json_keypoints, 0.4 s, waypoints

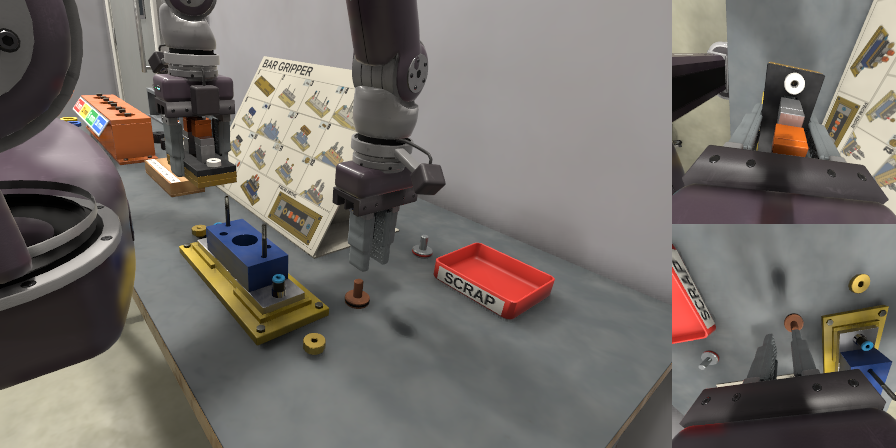R 414 -111 64, 0 1 -100, -100 -1 0, 24. L 292 140 133, 0 1 -100, 100 2 0, 56. Base. Camera 90 -442 317, 57 71 -42, 80 -60 6
{"right": {"points": [413.3, -111.6, 184.1, 435.5, -110.7, 64.2, 391.8, -111.0, 64.1]}, "left": {"points": [292.7, 139.4, 252.7, 330.3, 140.7, 132.6, 254.3, 139.4, 132.9]}, "base": [0.0, 0.0, 0.000]}

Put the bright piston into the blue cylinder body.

{"right": {"points": [498.4, -93.2, 194.1, 526.1, -92.3, 74.1, 470.5, -92.8, 74.2]}, "left": {"points": [293.3, 139.4, 254.3, 326.0, 140.7, 134.3, 260.1, 139.4, 134.4]}}
